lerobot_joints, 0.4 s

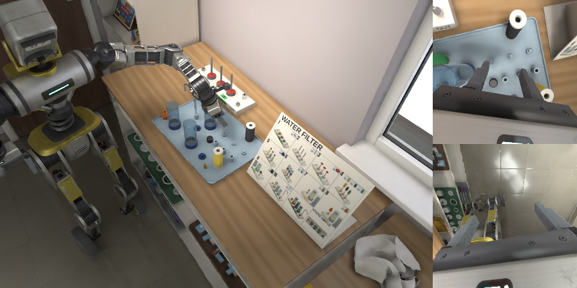R joints -12 112 32 132 -61 89 -129, 288 -283 298, 0 0 -100, 0 -100 0, 110. L joints 43 67 -40 100 -130 92 75, 472 463 151, 26 34 -90, 80 -60 0, 58. Torso joints 453. Base. Camera 1129 -305 1111, -45 50 -74, 74 67 0
{"right_j1.pos": -11.8, "right_j2.pos": 111.9, "right_j3.pos": 32.2, "right_j4.pos": 132.4, "right_j5.pos": -61.4, "right_j6.pos": 89.1, "right_j7.pos": -129.3, "right_grip.pos": 100, "left_j1.pos": 43.2, "left_j2.pos": 67.1, "left_j3.pos": -40.1, "left_j4.pos": 100.0, "left_j5.pos": -130.3, "left_j6.pos": 91.6, "left_j7.pos": 75.0, "left_grip.pos": 53, "t1.pos": 453.4, "forward.pos": 0.0, "left.pos": 0.0, "turn_left.pos": 0.0}

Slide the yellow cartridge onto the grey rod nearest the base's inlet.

{"right_j1.pos": -11.8, "right_j2.pos": 111.9, "right_j3.pos": 32.2, "right_j4.pos": 132.4, "right_j5.pos": -61.4, "right_j6.pos": 89.1, "right_j7.pos": -129.3, "right_grip.pos": 100, "left_j1.pos": 50.8, "left_j2.pos": 50.6, "left_j3.pos": -45.9, "left_j4.pos": 93.0, "left_j5.pos": -138.6, "left_j6.pos": 96.3, "left_j7.pos": 75.1, "left_grip.pos": 53, "t1.pos": 453.4, "forward.pos": -0.1, "left.pos": 0.0, "turn_left.pos": 0.0}
